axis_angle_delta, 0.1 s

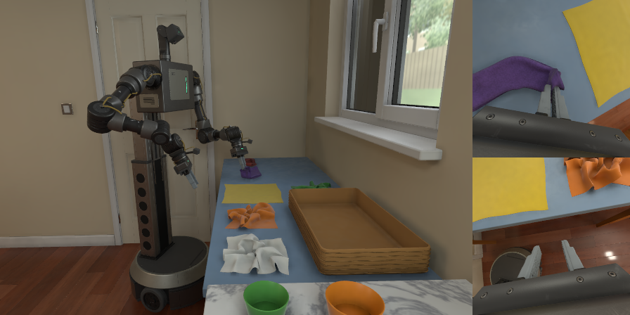R 407 -396 897, 40 16 -90, 39 -92 0, 42. L 495 53 866, 35 -18 -92, -29 -96 8, 5. Base. Camera 999 -1504 1299, -33 92 -22, 94 33 -2

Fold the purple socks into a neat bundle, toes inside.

right position: 0.0 0.0 0.0
left position: 0.4 1.4 0.5; rotation: -0.56 0.08 0.83 3.6; gripper: 0.4
base: 0.0 0.0 0.0
